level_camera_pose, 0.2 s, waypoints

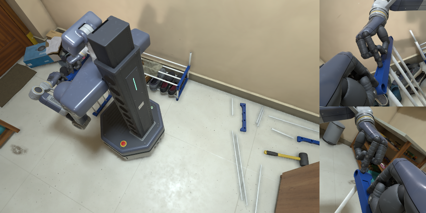R -661 1003 842, -32 88 -35, -71 -47 -52, 0, tips 21 44 80, 16 53 126, 6 44 74, -10 40 67, -22 38 60. L -699 1003 772, 16 88 44, -14 46 -88, 0, tips 21 -44 81, 17 -53 126, 7 -43 74, -10 -40 66, -23 -39 60. Base. Camera 1586, -5 88 48, 100 5 0
R335751461468588465429453448000t500500500i500500500m500500500r500500500l500500500 L325751443516588544486546412000t500500500i500500500m500500500r500500500l500500500 B500500500

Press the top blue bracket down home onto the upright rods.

R335756461470589466428456447000i502488496 L325755443517589542486544411000t500500501i501510497r500500501
